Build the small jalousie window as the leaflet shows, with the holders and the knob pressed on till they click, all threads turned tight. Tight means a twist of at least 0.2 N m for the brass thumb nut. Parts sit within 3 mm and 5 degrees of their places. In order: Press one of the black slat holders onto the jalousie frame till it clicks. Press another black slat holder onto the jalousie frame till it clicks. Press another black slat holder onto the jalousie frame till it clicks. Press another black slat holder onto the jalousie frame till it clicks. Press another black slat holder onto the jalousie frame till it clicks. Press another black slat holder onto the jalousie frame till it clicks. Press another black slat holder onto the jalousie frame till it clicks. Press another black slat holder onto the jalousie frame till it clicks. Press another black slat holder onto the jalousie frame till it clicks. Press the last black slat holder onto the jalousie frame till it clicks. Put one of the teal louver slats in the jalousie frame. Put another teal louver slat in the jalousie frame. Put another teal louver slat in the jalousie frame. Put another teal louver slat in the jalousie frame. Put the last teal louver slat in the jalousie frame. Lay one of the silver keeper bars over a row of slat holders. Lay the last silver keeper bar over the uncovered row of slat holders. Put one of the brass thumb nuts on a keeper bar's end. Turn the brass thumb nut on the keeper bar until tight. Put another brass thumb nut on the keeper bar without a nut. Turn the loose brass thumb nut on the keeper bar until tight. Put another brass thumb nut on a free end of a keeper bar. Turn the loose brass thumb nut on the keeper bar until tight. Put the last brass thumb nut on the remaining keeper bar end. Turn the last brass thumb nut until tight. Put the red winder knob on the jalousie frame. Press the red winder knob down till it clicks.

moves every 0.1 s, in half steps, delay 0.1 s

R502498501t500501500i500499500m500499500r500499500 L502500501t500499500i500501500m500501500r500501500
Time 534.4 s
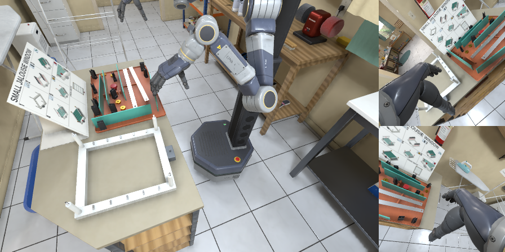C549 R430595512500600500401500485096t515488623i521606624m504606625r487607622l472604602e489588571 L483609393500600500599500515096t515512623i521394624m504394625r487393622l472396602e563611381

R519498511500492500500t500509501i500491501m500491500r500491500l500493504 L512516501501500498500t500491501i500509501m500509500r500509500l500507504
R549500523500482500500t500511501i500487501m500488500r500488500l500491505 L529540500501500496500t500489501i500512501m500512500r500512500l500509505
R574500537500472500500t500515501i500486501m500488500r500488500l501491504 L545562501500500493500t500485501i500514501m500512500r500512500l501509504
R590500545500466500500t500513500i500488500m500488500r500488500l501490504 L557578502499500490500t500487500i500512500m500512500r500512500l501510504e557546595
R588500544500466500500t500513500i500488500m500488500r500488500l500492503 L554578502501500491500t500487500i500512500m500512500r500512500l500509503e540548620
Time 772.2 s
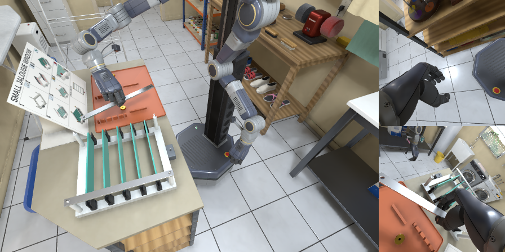C549 R426632396497600499561501421017t516530624i524562625m507562625r490540559l480538556e417584489 L564708385532591528568458560038t515480624i521427625m504426625r488426622l472424610e536622447

R496480402496552504500
R496506432498536504500
R499530466498520502500
R500528490498508502500
R498510500
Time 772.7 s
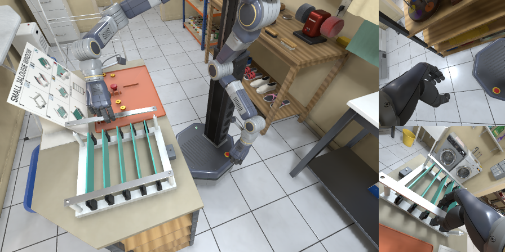C549 R425633377496600499531500405017t516530624i524562625m507562625r490540559l480538556e419582479 L564708385532591528568458560038t515480624i521427625m504426625r488426622l472424610e536622447

hold
hold
hold
Re506510498
Re516528496
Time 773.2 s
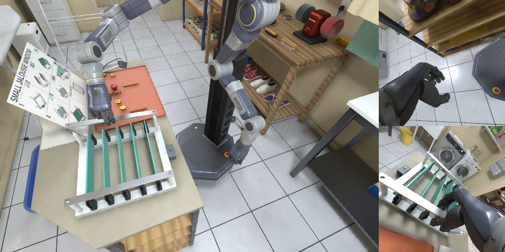C549 R425633377495600498531500405017t516530624i524562625m507562625r490540559l480538556e420583479 L564708385532591528568458560038t515480624i521427625m504426625r488426622l472424610e536622447

R504498502e524542493
Re528544489
Re530542489
Re532540487
Re534538485
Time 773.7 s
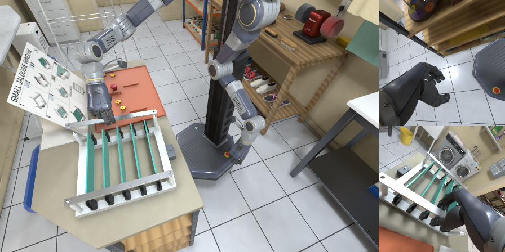C549 R425633377495600498531500405017t516530624i524562625m507562625r490540559l480538556e427595477 L564708385532591528568458560038t515480624i521427625m504426625r488426622l472424610e536622447

Re536534483
Re532526483
hold
hold
hold
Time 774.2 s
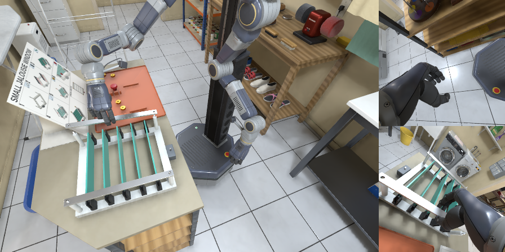C549 R425633377495600498531500405017t516530624i524562625m507562625r490540559l480538556e433601474 L564708385532591528568458560038t515480624i521427625m504426625r488426622l472424610e536622447

R498504500502502498500
R498512498502502496500
R500514500502502498500
R502514502
R502514502500500500500
